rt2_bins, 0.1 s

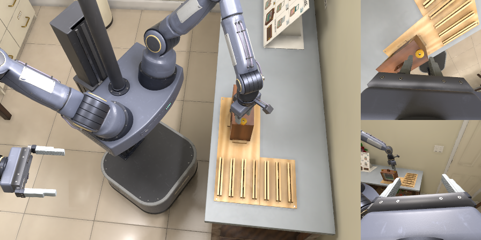R 230 -433 1313, 78 59 -21, 62 -77 16, 110. L 468 152 998, 0 0 -100, -17 -99 0, 42. Base. Camera 731 -474 2169, -33 36 -87, 80 60 -6

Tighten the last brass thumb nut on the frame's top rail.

0 128 128 128 128 128 128 0 116 122 137 128 128 128 157 128 128 128
